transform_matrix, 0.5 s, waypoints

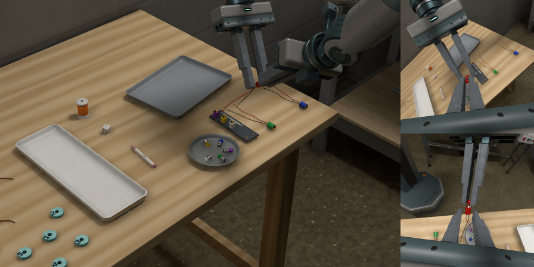R 605 -296 177, -11 65 -75, 94 32 14, 26. L 591 -265 201, 34 -64 -69, -93 -9 -37, 9. Camera 942 858 956, -15 -78 -61, -98 17 1
right matrix: -0.336 0.936 -0.107 0.605 0.691 0.322 0.648 -0.296 0.640 0.144 -0.754 0.177; gripper: 0.026
left matrix: -0.170 -0.926 0.338 0.591 -0.764 -0.093 -0.639 -0.265 0.623 -0.367 -0.691 0.201; gripper: 0.009

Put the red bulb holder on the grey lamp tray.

right matrix: -0.336 0.936 -0.105 0.604 0.692 0.321 0.647 -0.296 0.639 0.144 -0.755 0.178
left matrix: -0.170 -0.926 0.338 0.591 -0.763 -0.093 -0.640 -0.265 0.624 -0.367 -0.690 0.201; gripper: 0.007
